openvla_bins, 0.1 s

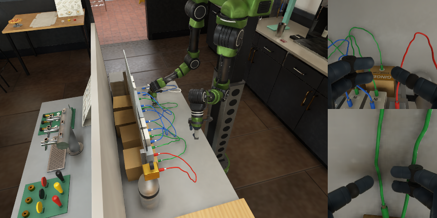R -89 -53 1860, 2 75 66, 40 60 -69, 23, tips 0 -20 130, 12 19 131, -12 20 131. L 165 132 1172, -3 62 78, 6 78 -62, 23, tips 0 20 130, 12 -19 130, -12 -19 131. Base. Camera 1229, -2 -75 -66

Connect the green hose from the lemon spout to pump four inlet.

128 131 132 128 126 125 37 128 130 128 128 125 128 128 126 128 128 128 128 128 128 128 45 128 128 128 128 128 128 128 128 128 128 128 128
